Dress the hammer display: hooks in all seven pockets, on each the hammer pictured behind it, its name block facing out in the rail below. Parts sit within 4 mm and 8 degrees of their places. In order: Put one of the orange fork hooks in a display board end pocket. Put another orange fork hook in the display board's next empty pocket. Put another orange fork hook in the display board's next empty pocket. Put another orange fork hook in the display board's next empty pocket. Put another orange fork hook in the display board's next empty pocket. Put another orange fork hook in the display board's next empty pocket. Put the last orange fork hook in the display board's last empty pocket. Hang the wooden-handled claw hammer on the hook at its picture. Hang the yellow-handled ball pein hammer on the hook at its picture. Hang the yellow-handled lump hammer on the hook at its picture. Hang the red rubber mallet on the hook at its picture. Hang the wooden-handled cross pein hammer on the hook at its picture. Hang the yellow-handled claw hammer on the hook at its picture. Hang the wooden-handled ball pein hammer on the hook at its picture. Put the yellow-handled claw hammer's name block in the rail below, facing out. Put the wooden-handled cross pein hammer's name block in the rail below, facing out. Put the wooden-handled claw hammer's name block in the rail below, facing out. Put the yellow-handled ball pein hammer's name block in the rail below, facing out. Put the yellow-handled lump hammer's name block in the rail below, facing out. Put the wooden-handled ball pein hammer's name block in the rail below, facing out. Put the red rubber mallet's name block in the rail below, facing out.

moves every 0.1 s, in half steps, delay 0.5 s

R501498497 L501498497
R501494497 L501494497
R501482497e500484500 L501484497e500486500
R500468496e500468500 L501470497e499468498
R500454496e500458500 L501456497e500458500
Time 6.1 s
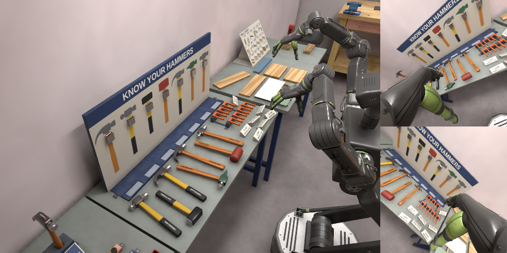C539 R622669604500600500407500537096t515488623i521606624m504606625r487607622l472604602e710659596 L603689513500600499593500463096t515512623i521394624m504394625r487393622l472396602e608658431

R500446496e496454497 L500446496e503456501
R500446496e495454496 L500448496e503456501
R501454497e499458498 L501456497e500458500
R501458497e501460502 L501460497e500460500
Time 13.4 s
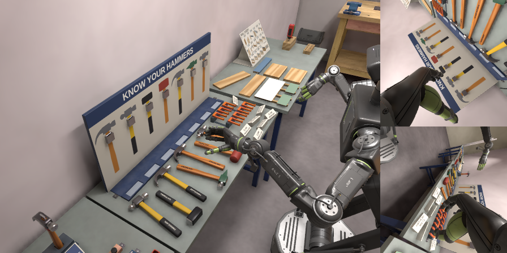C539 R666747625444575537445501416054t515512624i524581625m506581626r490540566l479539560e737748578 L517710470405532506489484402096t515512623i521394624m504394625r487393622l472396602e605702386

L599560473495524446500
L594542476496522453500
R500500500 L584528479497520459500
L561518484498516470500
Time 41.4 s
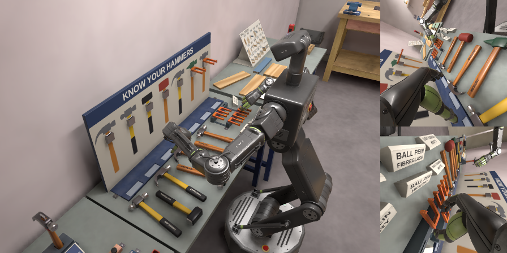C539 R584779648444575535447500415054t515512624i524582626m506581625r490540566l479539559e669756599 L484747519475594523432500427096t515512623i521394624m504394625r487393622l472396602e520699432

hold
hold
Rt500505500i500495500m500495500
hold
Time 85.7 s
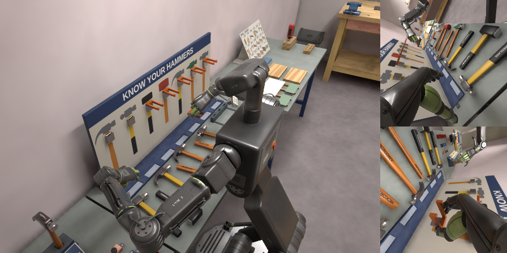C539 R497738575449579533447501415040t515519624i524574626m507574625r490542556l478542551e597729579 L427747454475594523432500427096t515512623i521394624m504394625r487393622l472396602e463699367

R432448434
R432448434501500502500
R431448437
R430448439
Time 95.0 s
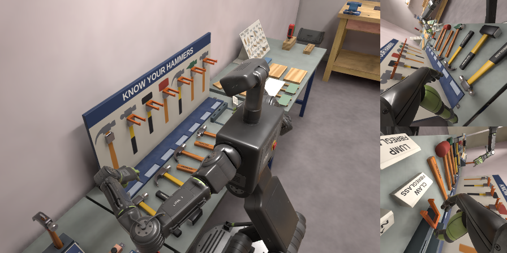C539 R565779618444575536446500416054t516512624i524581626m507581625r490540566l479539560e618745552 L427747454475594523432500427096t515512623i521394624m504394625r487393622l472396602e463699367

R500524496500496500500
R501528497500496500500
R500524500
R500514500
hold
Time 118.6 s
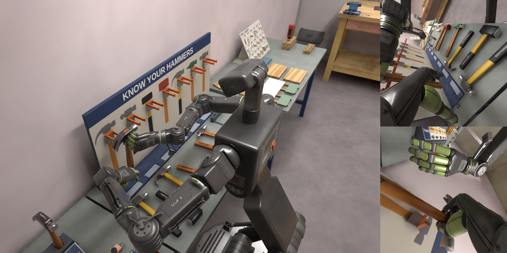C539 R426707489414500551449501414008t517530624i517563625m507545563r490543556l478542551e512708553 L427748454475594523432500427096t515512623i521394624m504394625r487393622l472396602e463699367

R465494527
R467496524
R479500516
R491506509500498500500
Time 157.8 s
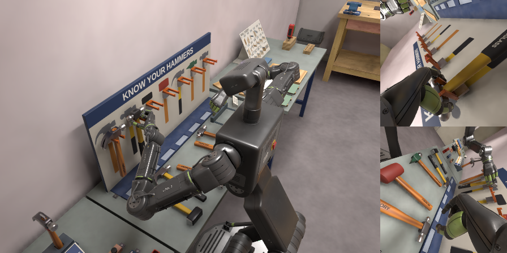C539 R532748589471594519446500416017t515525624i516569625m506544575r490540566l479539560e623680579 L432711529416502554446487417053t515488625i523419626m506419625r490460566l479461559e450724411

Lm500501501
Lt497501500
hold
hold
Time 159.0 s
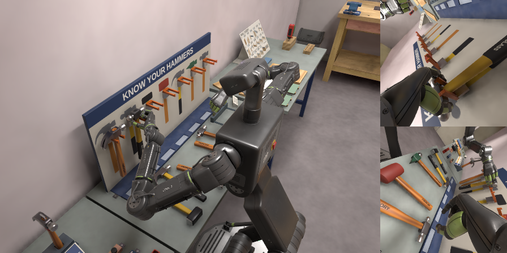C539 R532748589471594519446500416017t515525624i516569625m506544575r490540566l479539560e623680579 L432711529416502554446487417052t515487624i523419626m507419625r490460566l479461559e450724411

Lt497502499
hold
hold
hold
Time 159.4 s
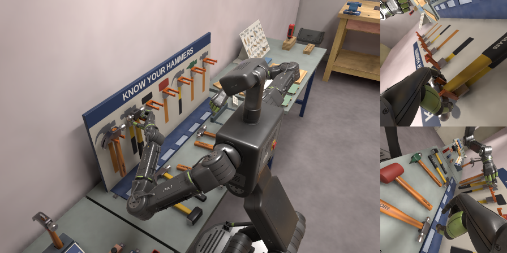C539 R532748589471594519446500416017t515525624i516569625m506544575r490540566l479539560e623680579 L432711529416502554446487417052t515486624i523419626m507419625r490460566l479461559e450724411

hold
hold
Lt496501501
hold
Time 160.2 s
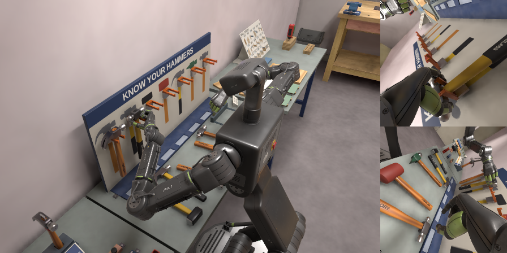C539 R532748589471594519446500416017t515525624i516569625m506544575r490540566l479539560e623680579 L432711529416502554446487417053t515487624i523419626m507419625r490460566l479461559e450724411

hold
Lt496501499m499500500
hold
Li500499500m499499500
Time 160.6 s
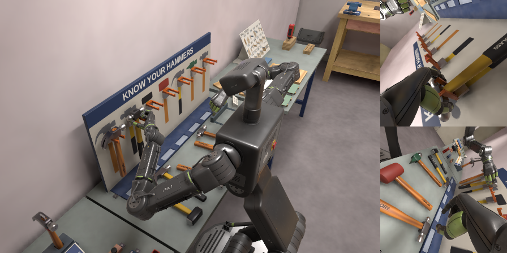C539 R532748589471594519446500416017t515525624i516569625m506544575r490540566l479539560e623680579 L432711529416502554446487417053t515487625i523419626m506419625r490460566l479461559e450724411

L503496496502502499500
L504498495502504499500t496502500
L503498494502504499500
L502500495504504498500
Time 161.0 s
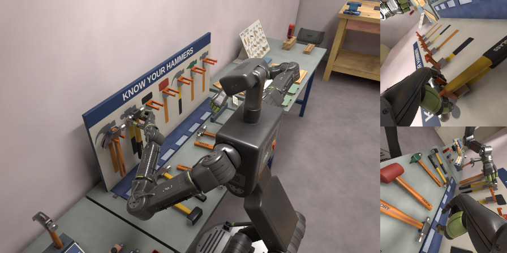C539 R532748589471594519446500416017t515525624i516569625m506544575r490540566l479539560e623680579 L432711529416502554446487417052t515487624i523419626m506419625r490460566l479461559e450724411

L502506495
L503510496
L503508496497500495500t497502500
L504508495492500488500
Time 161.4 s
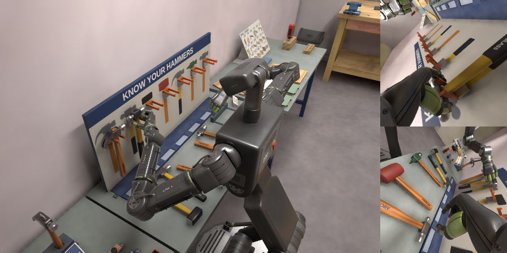C539 R532748589471594519446500416017t515525624i516569625m506544575r490540566l479539560e623680579 L432712529417502556444488418053t515488624i523419626m506419625r490460566l479461559e450724410

L506508495490500485500m500499500
L508506494489500483500t502500500
L512504489488496490500t503499500m501500500
L519502484492494497500
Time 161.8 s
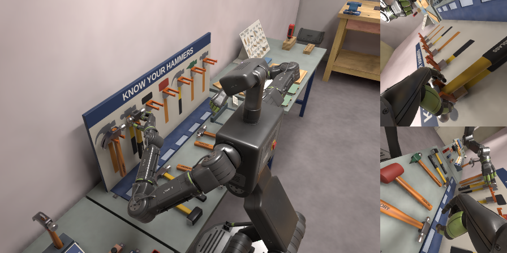C539 R532748589471594519446500416017t515525624i516569625m506544575r490540566l479539560e623680579 L433714529418504557443490419054t514488625i523419626m506419625r490460566l479461559e451725409

L529500478496496502500
L536496474
L538492473502500504500
L535488475
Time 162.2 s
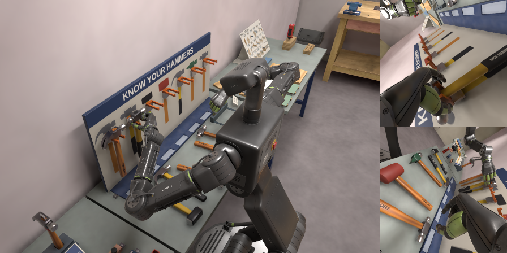C539 R532748589471594519446500416017t515525624i516569625m506544575r490540566l479539560e623680579 L434716528418516555443489419055t514489625i523419626m506418625r490460566l479461559e449721410

L520490483502500504500
hold
L501498497
hold
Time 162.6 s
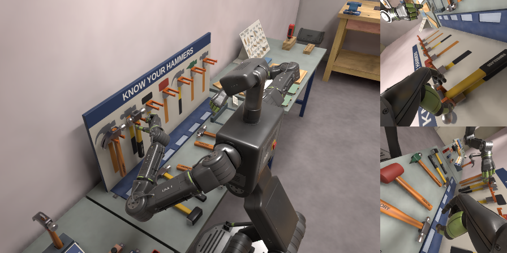C539 R532748589471594519446500416017t515525624i516569625m506544575r490540566l479539560e623680579 L442715523417516554444487418055t515488624i523419626m506419625r490460566l479461559e450723408

hold
hold
L504498495
L510498493
L525498483e501500493
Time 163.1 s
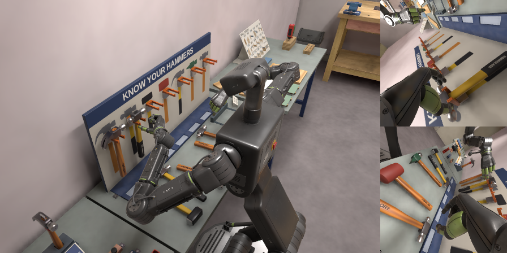C539 R532748589471594519446500416017t515525624i516569625m506544575r490540566l479539560e623680579 L444714521417514554444487418055t515488624i523419626m506419625r490460566l479461559e451723407

L537498472499498498500
L538498465496494493500
L532500461494488488500
L520504456491480478500
L507504449488472468500
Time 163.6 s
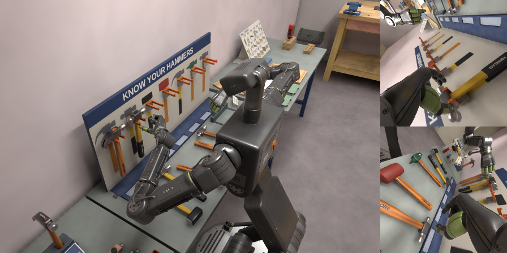C539 R532748589471594519446500416017t515525624i516569625m506544575r490540566l479539560e623680579 L447714520417514554444487418055t515488624i523419626m506419625r490460566l479461559e451723406

L495506442487464462500
L487510437485460458500
L480512431488456455500
L478512428493456456500
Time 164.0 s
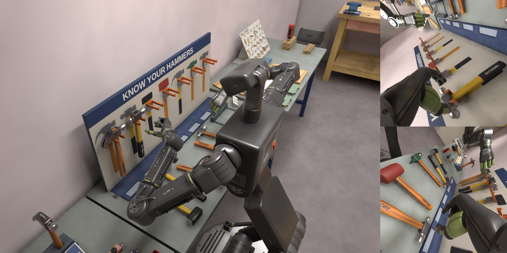C539 R532748589471594519446500416017t515525624i516569625m506544575r490540566l479539560e623680579 L453715511415524546450488414055t515488624i523419626m506419625r490460566l479461559e451724406

L475514425498456458500
L473516426501454459500
L470518425503454458500
L468518424507452461500
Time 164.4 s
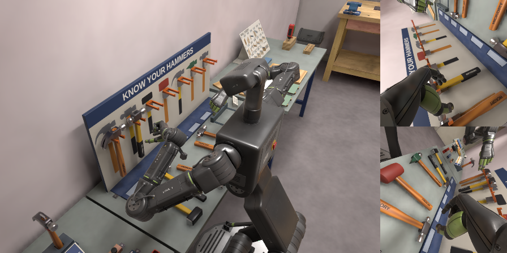C539 R532748589471594519446500416017t515525624i516569625m506544575r490540566l479539560e623680579 L451719497418554517474491404055t515488624i523419626m506419625r490460566l479461559e450722408

L466520421510450463500
L466522421512450467500
L464524417515450468500
L461526417517450471500
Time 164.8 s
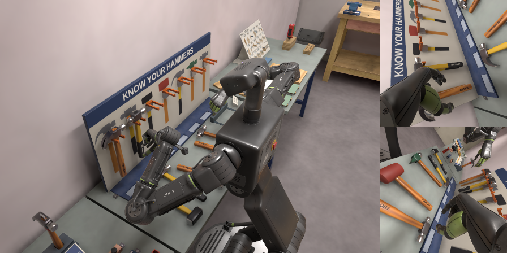C539 R532748589471594519446500416017t515525624i516569625m506544575r490540566l479539560e623680579 L445723481437577493504494400055t515488624i523418626m506419625r490460566l479461559e451721400

L460526415518448475500
L460526415518448479500e556458408
L465526419517452485500e556436412
L468524429514456488500e551458433
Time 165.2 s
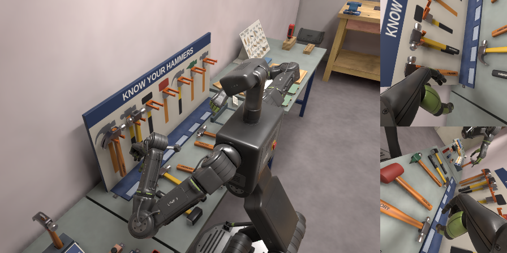C539 R532748589471594519446500416017t515525624i516569625m506544575r490540566l479539560e623680579 L439729464465592482540497408055t515488624i523418626m506419625r490460566l479461559e458720384

L469524431515456490500e551512464
L464532422518450491500e561556479
L460536410516442492500
L459538404513440495500
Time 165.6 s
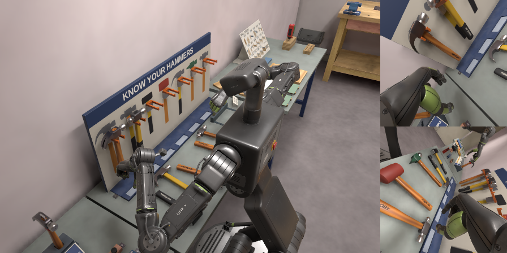C539 R532747589471594519446500416017t515525624i516569625m506544575r490540566l479539560e623680579 L431736446488598486571499429055t515488624i523418626m506419625r490460566l479461559e470711364

L458540402512440498500
L460542406508440498500
L458544407504438500500
L456542410501438502500
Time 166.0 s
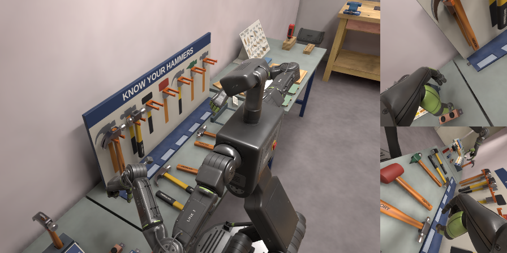C539 R532748589471594519446500416017t515525624i516569625m506544575r490540566l479539560e623680579 L424742430499600496592500460055t515488624i523418626m506419625r490460566l479461559e482718359

L457544412498438501500
L458544414495438498500e488508511
L459542417494440497500e477502512
L463536425492448497500
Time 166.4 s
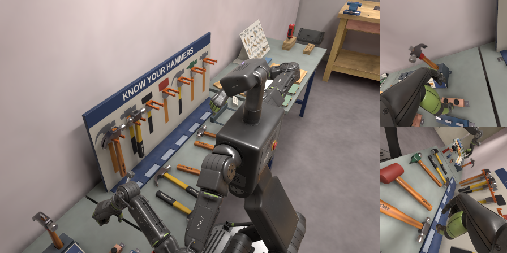C539 R532747589471594519446500416017t515525624i516569625m506544575r490540566l479539560e623680579 L415751410500600504600500505055t515488624i523418626m506419625r490460566l479461559e492729360

L470528439492458497500
L480520456492468497500
L486512473494480497500
L494504488497492499500
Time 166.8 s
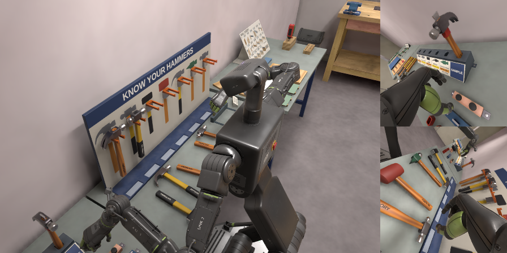C539 R532747589471594519446500416017t515525624i516569625m506544575r490540566l479539560e623680579 L405760391499600502587500549055t515488624i523418626m506419625r490460566l479461559e490731362

hold
L503498501500500500500
hold
hold
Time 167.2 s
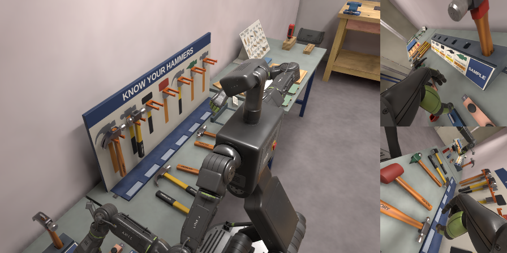C539 R532747589471594519446500416017t515525624i516569625m506544575r490540566l479539560e623680579 L400765381502600497573501569055t515488624i523418626m506419625r490460566l479461559e485732365

hold
hold
L501500502
L499500503
hold
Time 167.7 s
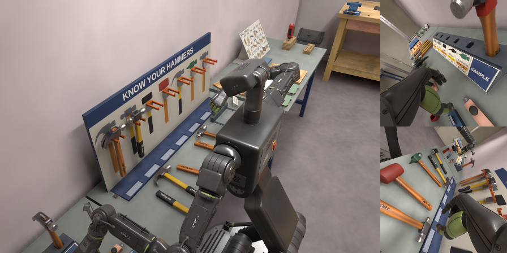C539 R532747589471594519446500416017t515525624i516569625m506544575r490540566l479539560e623680579 L400765380502600497572501569055t515488624i523418626m506419625r490460566l479461559e485732365

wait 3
Lt500504501i500494501m500497501r500500503l500501501
Lt500512501i499486501m499490501r499501519l501503511
Lt500519499i498483500m498482500r497480547l500495533
Lt501519497i498486498m498480499r497452552l496466546
Li499490498m499485499r498439533l490437531
Lt500506499i499494498r500453508l494448511
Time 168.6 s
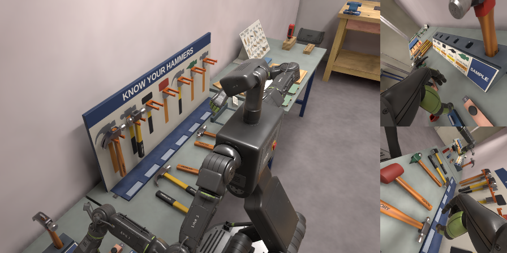C539 R532747589471594519446500416017t515525624i516569625m506544575r490540566l479539560e623680579 L400765381502600497572501569055t515489625i523418626m506418625r490460566l479461559e485732366

Lt500502500l498471495
Lr500491498l501489495
Li500499500r500496499l500493496
L502498499
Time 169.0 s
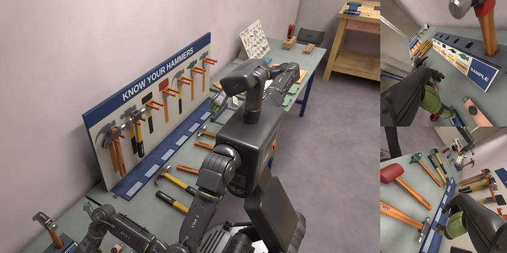C539 R532747589471594519446500416017t515525624i516569625m506544575r490540566l479539560e623680579 L400765381502600497572501569095t515509624i522399625m505398626r487429621l477443604e485732366

L501498497
hold
L501498497
hold
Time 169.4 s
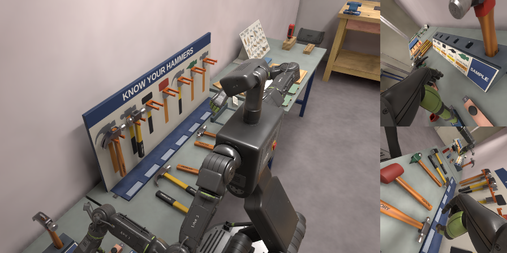C539 R532747589471594519446500416017t515525624i516569625m506544575r490540566l479539560e623680579 L400765381502600497572501569096t515512623i521395624m504394625r488394622l473400605e485732366

hold
L505496504500510500500
L508494512499520498500
L513492520496532497500
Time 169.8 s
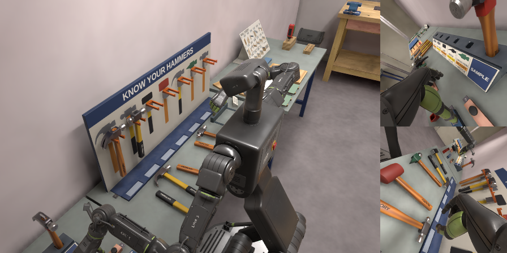C539 R532747589471594519446500416017t515525624i516569625m506544575r490540566l479539560e623680579 L400765380502600497572501569096t515512623i521394624m504394625r488393621l472398603e485732365

L517490525496542497500
L520488530496550497500
L522486534495556498500e529482474
L523486535495558498500e529480474
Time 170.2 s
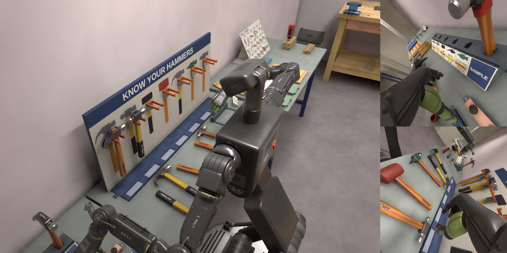C539 R532747589471594519446500416017t515525624i516569625m506544575r490540566l479539560e623680579 L401765381502600497577501564096t515512623i521394624m504394625r488393621l472398603e486731364

L522488534495558498500
L523488535496558500500
L523486535496558500500
L523486535496558500500
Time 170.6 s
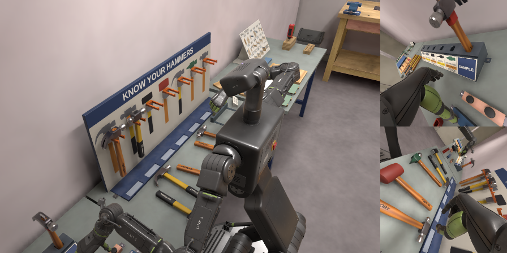C539 R532747589471594519446500416017t515525624i516569625m506544575r490540566l479539560e623680579 L405763388502600492595501532096t515512623i521394624m504394625r488393621l473398603e492728360

L523488535494558501500
L525488535495558503500
L525486535495558503500
L525488535495558503500
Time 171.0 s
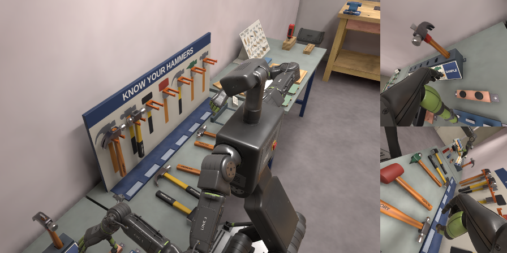C539 R532747589471594519446500416017t515525624i516569625m506544575r490540566l479539560e623680579 L410760395498599488599501489096t515512623i521394624m504394625r488393621l473398603e497725356

L523488535495558503500
L523488535496558505500
L525488535496560505500
L525488535497558504500
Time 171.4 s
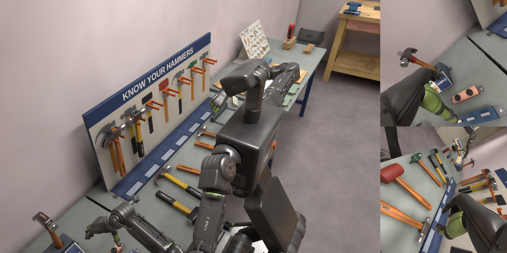C539 R532747589471594519446500416017t515525624i516569625m506544575r490540566l479539560e623680579 L415758403491599486585501448096t515512623i521394624m504394625r488393621l473398603e500722353

L524486533498558505500
L524486533498558505500
L525486535498558505500e478480498
L523488535499558507500
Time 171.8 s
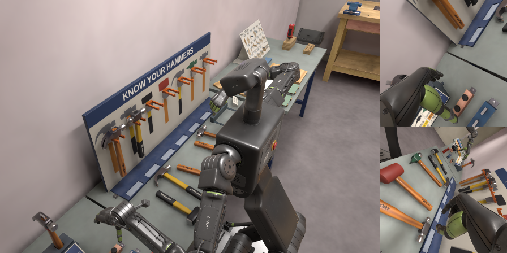C539 R532747589471594519446500416017t515525624i516569625m506544575r490540566l479539560e623680579 L420755411482598489554500416096t515512623i521394624m504394625r488393621l473398603e499719351

L525488535499558507500
L524486533501558506500
L522486534501558506500
L520488530503552505500
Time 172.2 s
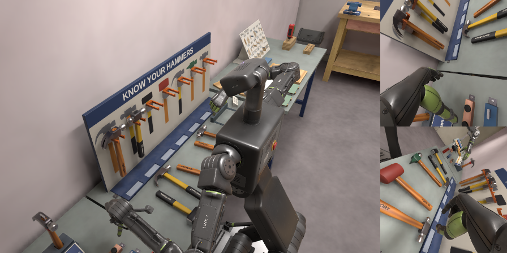C539 R532747589471594519446500416017t515525624i516569625m506544575r490540566l479539560e623680579 L425752418474597497513501401096t515512623i521394624m504394625r488393621l473398603e496716351

L518490527502542504500
L514494518501532502500
L508494512501522502500
L505496506501510502500
